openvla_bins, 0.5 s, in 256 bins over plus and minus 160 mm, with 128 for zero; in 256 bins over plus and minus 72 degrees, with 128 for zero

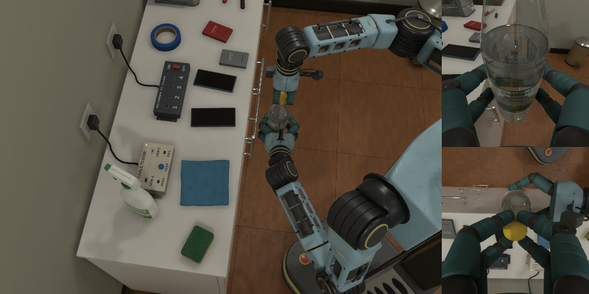R 170 -141 1223, 2 43 90, -11 90 -43, 2, tips 19 -9 130, 19 10 130, -19 11 131, -19 -11 131. L 173 -76 1345, 5 -68 73, 100 3 -4, 50, tips 19 33 131, 19 -34 131, -19 -34 131, -19 33 131. Camera 1314, -2 -43 -90

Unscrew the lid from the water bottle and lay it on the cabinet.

128 126 125 126 84 34 0 128 128 128 128 128 128 128 128 128 128 128 128 128 128 128 128 128 128 81 128 128 128 128 128 128 128 128 128 128 128 128
